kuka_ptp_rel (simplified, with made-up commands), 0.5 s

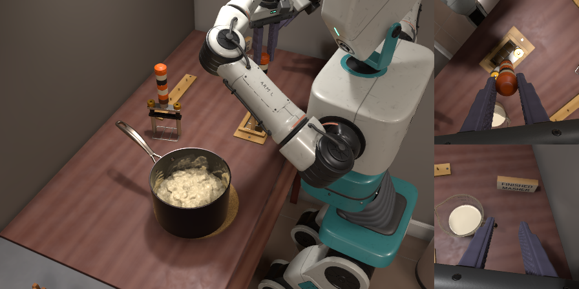R joints 137 83 -110 131 -97 88 57, 432 -362 212, 55 -10 -83, -18 -98 0, 40. L joints 116 -5 -81 76 -66 102 -124, 361 -95 252, 0 0 -100, 50 87 0, 33. Torso joints 326. Base. Camera -90 881 941, 38 -61 -69, -85 -53 0

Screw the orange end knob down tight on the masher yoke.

R: PTP_REL {A1 -0.07, A2 0.00, A3 -0.05, A4 0.04, A5 -0.08, A6 -0.07, A7 0.05}
L: PTP_REL {A1 -1.02, A2 -0.19, A3 1.30, A4 -0.02, A5 -1.41, A6 1.03, A7 -23.27}
L: GRIP(47.5)
